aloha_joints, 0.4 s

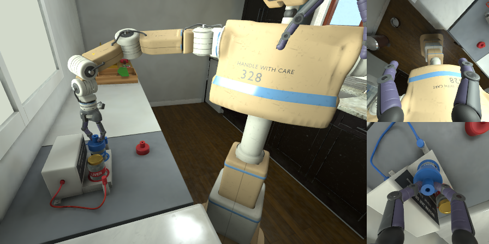R joints 84 67 -109 58 -66 10 -17, 337 -612 142, 1 -1 -100, -19 98 -1, 17, tips 0 -17 145, 0 17 146. L joints 170 -1 -125 91 -45 79 -80, 273 75 579, 0 0 -100, 0 -100 0, 126, tips 0 75 146, 0 -74 147. Torso joints 715. Base. Camera 759 2 609, -79 -37 -48, -45 89 6
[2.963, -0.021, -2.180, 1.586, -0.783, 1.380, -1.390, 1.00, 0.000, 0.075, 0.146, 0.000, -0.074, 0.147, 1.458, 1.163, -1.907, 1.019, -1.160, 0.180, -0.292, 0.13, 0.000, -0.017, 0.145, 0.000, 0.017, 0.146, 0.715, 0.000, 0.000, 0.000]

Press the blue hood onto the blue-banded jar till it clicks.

[2.959, -0.035, -2.189, 1.569, -0.780, 1.389, -1.395, 1.00, 0.000, 0.075, 0.146, 0.000, -0.074, 0.147, 1.432, 1.141, -1.913, 0.984, -1.137, 0.198, -0.297, 0.02, 0.000, 0.010, 0.131, 0.000, -0.021, 0.124, 0.714, 0.000, 0.000, 0.000]
